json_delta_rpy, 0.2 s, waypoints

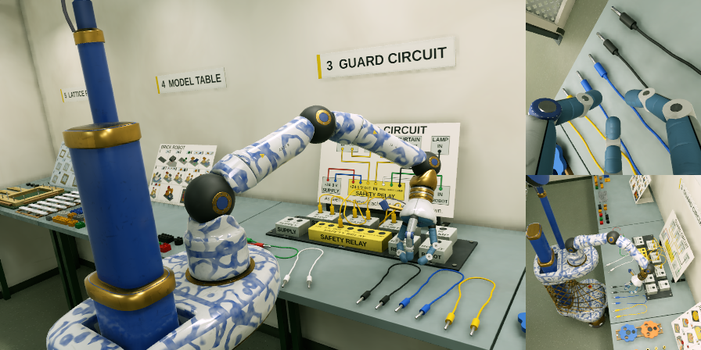R 426 -302 824, -61 -6 -79, 78 9 -61, 29, tips 0 -23 147, 20 12 147, -20 11 147. Base. Camera -553 -697 1322, 73 64 -24, 63 -77 -12

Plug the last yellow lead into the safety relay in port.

{"arm": {"position": {"x": -26.6, "y": -42.7, "z": -10.5}, "rotation": {"roll": -1.0, "pitch": 5.5, "yaw": -0.5}, "thumb": {"thumb_x": 0.0, "thumb_y": 0.6, "thumb_z": 0.0}, "index": {"index_x": 0.0, "index_y": 0.1, "index_z": -0.1}, "middle": {"middle_x": -1.1, "middle_y": 0.4, "middle_z": 0.0}}}
